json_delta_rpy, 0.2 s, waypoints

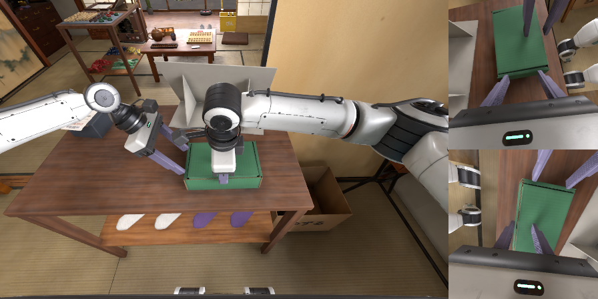R 429 4 842, 16 0 -99, 99 3 16, 47. L 482 133 833, 2 -51 -86, -100 -1 -1, 79. Base. Head 0 50. Camera 146 0 1276, 64 0 -77, 0 -100 0

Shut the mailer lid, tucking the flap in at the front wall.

{"right": {"position": {"x": 2.4, "y": 0.1, "z": -7.3}, "rotation": {"roll": -0.6, "pitch": 6.7, "yaw": 0.0}}, "left": {"position": {"x": -1.1, "y": 0.8, "z": -5.5}, "rotation": {"roll": 0.5, "pitch": 0.8, "yaw": 0.2}}, "head": {"pan": -0.2, "tilt": -0.1}}
